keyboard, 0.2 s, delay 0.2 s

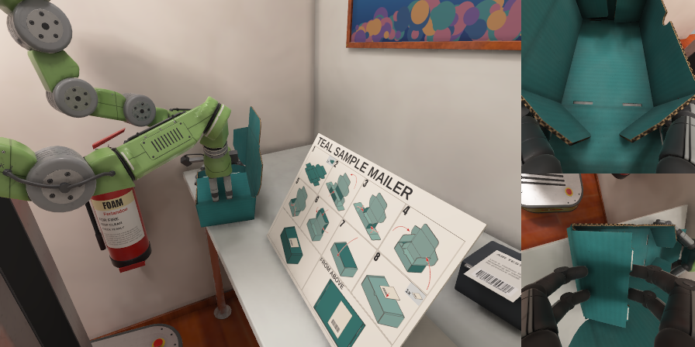R -139 386 764, -8 90 44, -16 -44 88, 50, tips 18 -33 132, 18 33 132, -18 33 132, -18 -34 131. L -167 471 961, 12 73 -67, -98 -1 -18, 126, tips 18 89 137, 18 -93 134, -18 -87 139, -18 85 140. Base. Camera 490, -3 42 91, 100 7 0

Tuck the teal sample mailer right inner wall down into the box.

R> d5 r12 s36 k1 x2 ring 0 -1 0
